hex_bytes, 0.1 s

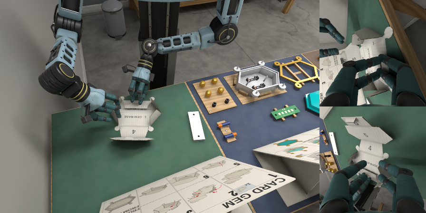R -155 565 358, 50 87 6, -86 50 -11, 25, tips 19 -20 131, 19 21 131, -19 20 131, -19 -20 131. L -90 625 460, -26 55 -80, 17 84 52, 0, tips 19 19 130, 19 9 116, -19 9 116, -19 17 130. Base. Camera 654, 1 82 57, 100 -2 0

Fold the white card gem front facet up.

800800800800800800C768008008008008008008008008008007EF7FB800800800800800800FFF800800800800800800800800800800800800800800800
